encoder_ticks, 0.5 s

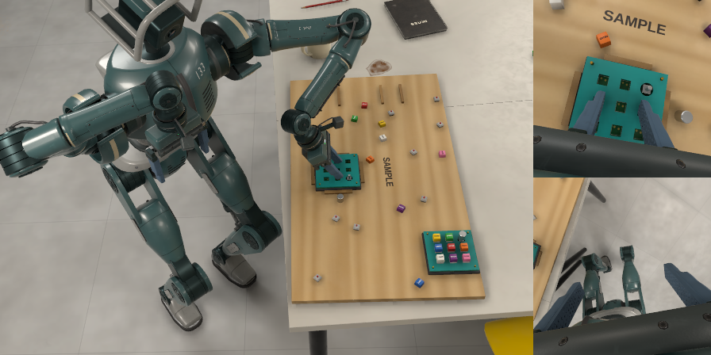R joints 142 41 -102 112 -46 98 -110, 322 -144 374, 0 0 -100, 0 -100 0, 110. L joints 92 57 -120 135 -134 89 -47, 367 286 43, 35 37 -86, 73 -68 0, 46. Torso joints 311. Base. Camera 1239 -591 1450, -53 38 -76, 66 75 -8
3660,2513,893,3319,1528,3158,795,110,3099,2700,678,3585,525,3066,1511,46,311,0,0,2048

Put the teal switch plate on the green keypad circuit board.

3660,2513,893,3319,1528,3158,795,110,3098,2703,677,3585,522,3061,1511,61,311,0,0,2048
